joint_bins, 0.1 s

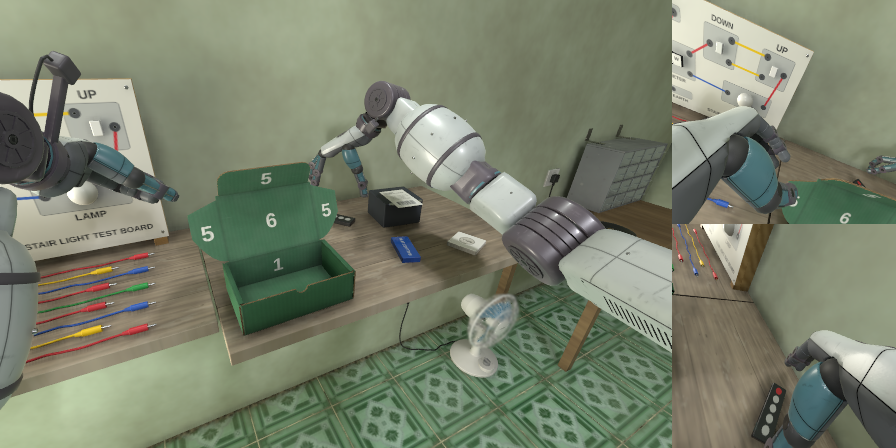R joints 116 19 -37 50 59 -83 -22, 1039 -185 934, 0 -2 -100, 78 62 -1, 119, tips 22 -18 150, 30 130 153, 5 134 153. L joints 91 33 -12 103 52 -88 72, 874 228 1049, 26 -74 -62, -91 -40 9, 34, tips 21 -31 153, 30 -85 155, 6 -85 154. Torso joints 242. Base. Camera 298 191 1250, 79 -40 -46, -44 -90 2

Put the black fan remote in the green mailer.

128 126 128 122 128 132 124 255 128 128 128 128 128 128 128 128 128 128 128 128 128 128 128 128 74 128 128 128 128 128 128 128 128 128 128 128 128 128
